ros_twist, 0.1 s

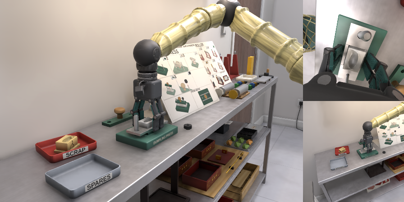R 664 -97 54, -1 0 -100, 93 -37 -1, 70. Camera 420 768 373, 25 -93 -26, -97 -26 -1

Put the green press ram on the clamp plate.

twist: {linear: {x: -0.001, y: 0.003, z: 0.048}, angular: {x: 0.00, y: 0.00, z: 0.00}}
gripper: {position: 0.070}
